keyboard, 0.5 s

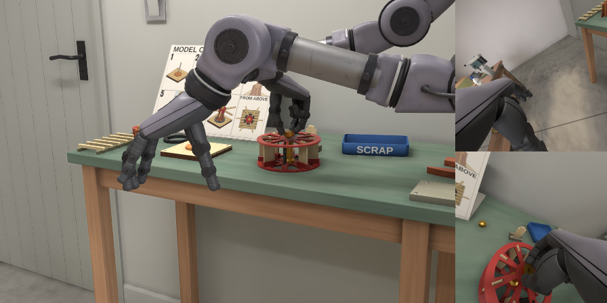R 134 284 1282, 0 100 0, 86 0 50, 19, tips 16 30 124, 22 64 125, 5 64 125, -11 40 65, -27 38 59. L -84 243 768, 0 100 0, 96 0 -28, 96, tips 15 12 123, 26 -105 124, 5 -106 125, -16 -106 122, -40 -102 103. Base. Camera 1190, -1 25 97, 100 3 0

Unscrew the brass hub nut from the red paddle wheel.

R> f1 s1 q59 x16 thumb 0 3 -1 index 0 -1 0 middle 0 -2 -1 ring 0 0 -4 little 0 0 -3
